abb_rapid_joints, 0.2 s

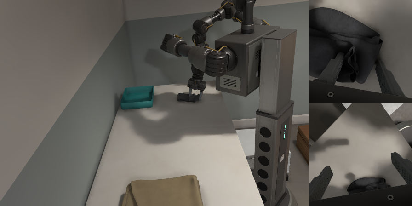R joints 112 27 -118 108 -68 14 66, 507 -211 151, 0 0 -100, -98 -22 0, 110. L joints 97 -12 -119 104 -65 -8 -50, 421 -19 20, 17 4 -98, -95 -26 -17, 60. Torso joints 708. Base. Camera -675 1388 867, 65 -62 -43, -72 -68 -11
T_ROB_R: MoveAbsJ [112.3,27.3,-117.6,108.2,-67.8,13.7,66.3], vmax, fine, tool0;
T_ROB_R: g_MoveTo 110.0;
T_ROB_L: MoveAbsJ [97.1,-11.5,-119.4,104.0,-64.8,-8.2,-50.4], vmax, fine, tool0;
T_ROB_L: g_MoveTo 59.8;
Set_torso [708.2];
Set_base [0.0,0.0,0.0];

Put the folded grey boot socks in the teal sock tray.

T_ROB_R: MoveAbsJ [112.3,27.2,-117.6,108.1,-67.8,13.8,66.2], vmax, fine, tool0;
T_ROB_R: g_MoveTo 109.8;
T_ROB_L: MoveAbsJ [96.9,-11.7,-119.7,103.7,-64.8,-8.6,-50.5], vmax, fine, tool0;
T_ROB_L: g_MoveTo 52.8;
Set_base [0.2,0.0,0.0];
